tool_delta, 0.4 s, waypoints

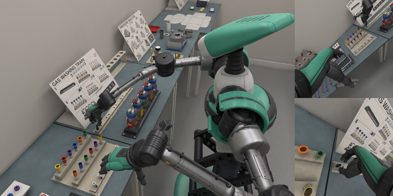R -278 841 876, 1 100 0, -77 1 64, 24, tips 15 28 124, 23 66 126, 6 66 125, -10 40 66, -21 39 59. L -74 610 415, 1 100 0, 86 -1 -50, 96, tips 15 12 123, 21 -106 124, 4 -106 125, -13 -107 122, -28 -104 102. Base. Camera 908, -1 62 79, 100 2 0

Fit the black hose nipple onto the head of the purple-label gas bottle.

R500500510500500499499t500501500i500498500m500499500r500500500l500500500 L500500500500500500500 B500500500
